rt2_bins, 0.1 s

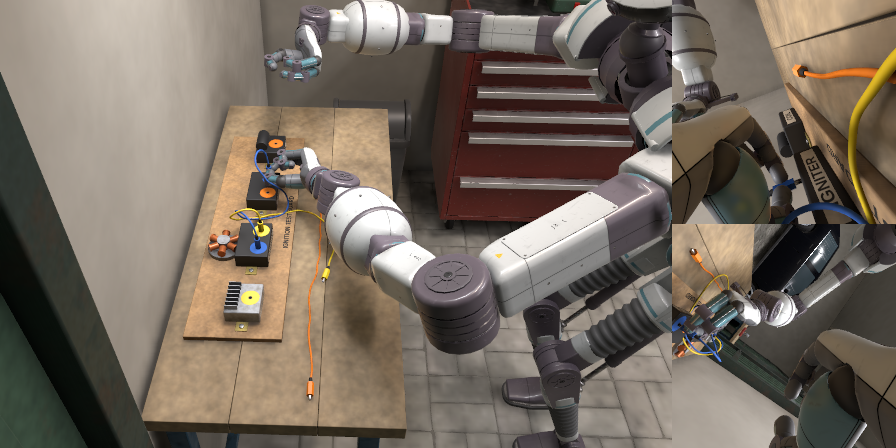R 828 -262 254, 71 70 10, -70 71 0, 11, tips 24 36 133, 26 81 135, 9 54 93. L 842 -123 73, 93 -27 -24, 27 96 -4, 0, tips 25 -43 133, 27 -68 137, 9 -56 79. Base. Camera 657 1020 972, 1 -73 -68, -100 -3 1

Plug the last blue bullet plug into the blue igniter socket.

0 128 128 128 128 128 128 232 128 128 128 128 128 128 128 128 128 128 128 127 128 128 128 255 128 128 128 128 128 128 128 128 128 128 128 128
